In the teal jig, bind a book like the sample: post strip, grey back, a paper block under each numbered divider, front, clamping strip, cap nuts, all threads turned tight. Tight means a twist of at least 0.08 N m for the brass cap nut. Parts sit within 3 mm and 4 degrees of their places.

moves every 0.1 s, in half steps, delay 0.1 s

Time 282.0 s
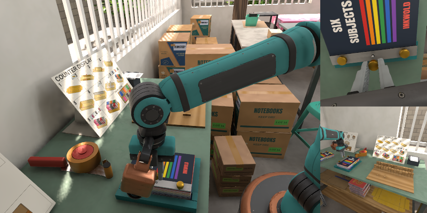C531 R491617350500600500599500486019

hold
hold
hold
R502504502
R503512504
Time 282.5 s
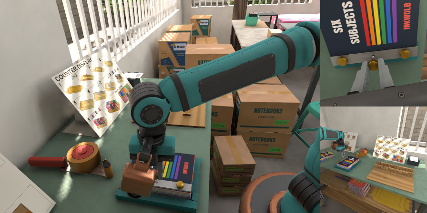C531 R491617351500600500599500486019

R503520506
R503522506
R503522506
R503520504
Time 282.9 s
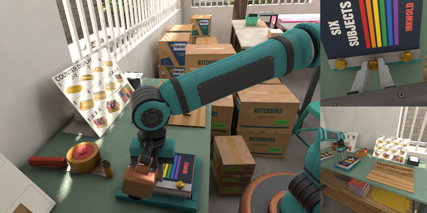C531 R491620352500600500599500486019

R502516502
R502512502
hold
R502502500500508500500
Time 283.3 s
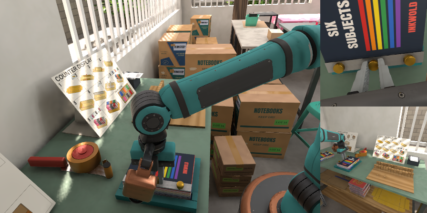C531 R491623352500600500599500486019

R502500500500546500500
R502498500500590500500
R502498500500626500500
R502498499500644500500
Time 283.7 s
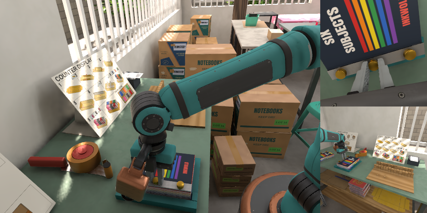C531 R491623352500600500592500461019

R503498501500652500500
R503498500500654500500
R502498501500654500500
R502498501502654501500
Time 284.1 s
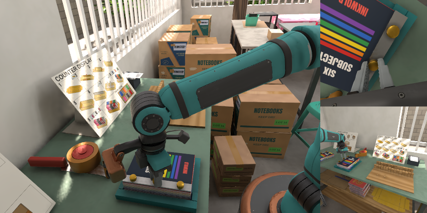C531 R491623352500600500535500406019

R502498501502654501500
R502498500502654500500
R502498500500654500500
R502498499500654500500
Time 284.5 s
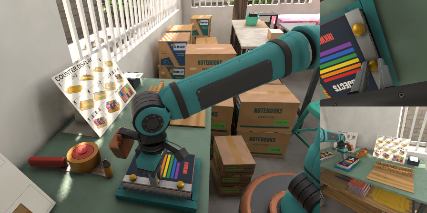C531 R491623352500600500455500411019

R503498501500654500500
R503498500500654500500
R502498501500654500500
R502498501500654500500
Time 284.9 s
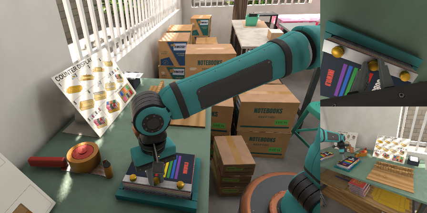C531 R491623352500600500404500472019

R502498500500654500500
R502498500500654500500
R502498500500654500500
R502498499499646498500
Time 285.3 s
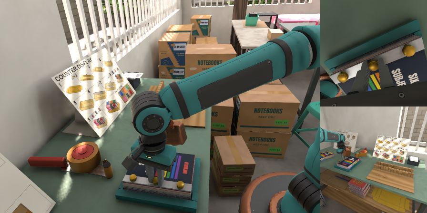C531 R491623352500600500414500552019

R503498500499608498500
hold
R502498501500528500500
hold
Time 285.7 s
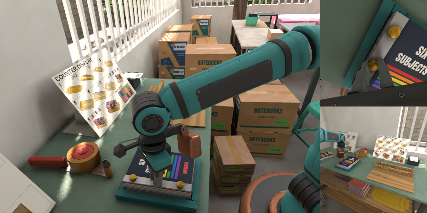C531 R491624352500600500455500589019

hold
hold
hold
R502498501500500500510
hold
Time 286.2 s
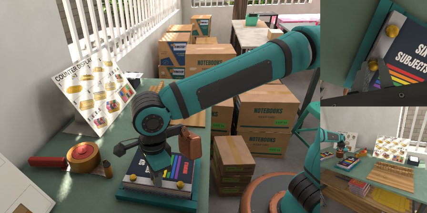C531 R491624352500600500457500590019

hold
hold
R503498499500492500500
R502498501500454500500
R502498501500410500500
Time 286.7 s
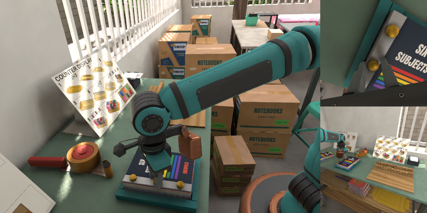C531 R491624352500600500457500590029

R502498501500372500500
R502498501500354500500
R501498499500348500500
R502496499500346500500
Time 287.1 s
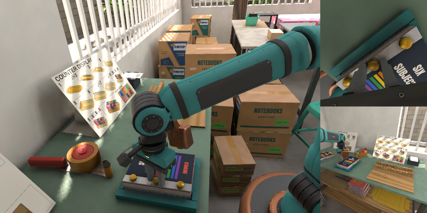C531 R491624352500600500416500554029

R502496499500346500500
R502496502500346500500
R502498502500346502500
R502498501499346502500
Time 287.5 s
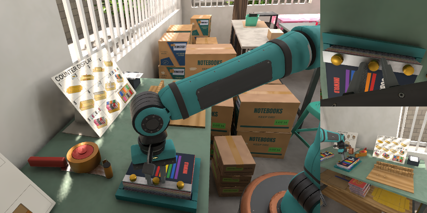C531 R491623352501600500403501475029

R502498501499344502500
R502498501500344500500
R501498502500344500500
R502498499500346500500
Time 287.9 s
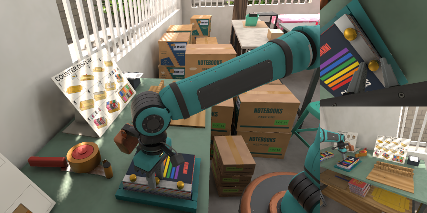C531 R491624352500600500454500411029

R502498499500346500500
R502498500498346500500
R502498500498346500500
R502498501498346499500
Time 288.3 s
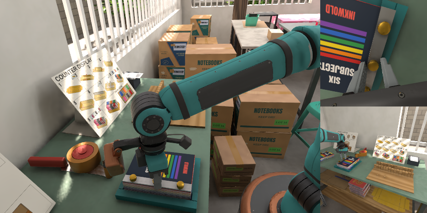C531 R491624352500600501534501406029

R502496501500344500500
R501496501500344500500
R501496502500344500500
R501498502500346500500
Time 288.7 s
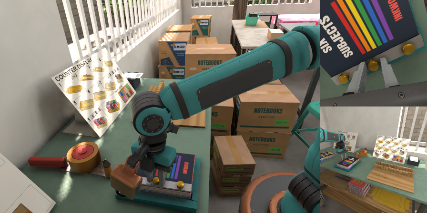C531 R491624352500600500592500462029

R502498500500346500500
R502498500500346500500
R502498500500346500500
R502498501500352500500
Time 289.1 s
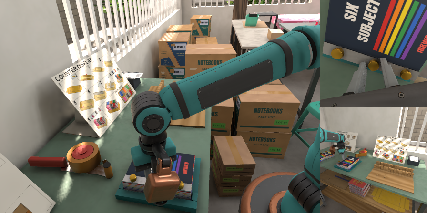C531 R491624352500600500591500542029

R502498501500390500500
hold
hold
hold
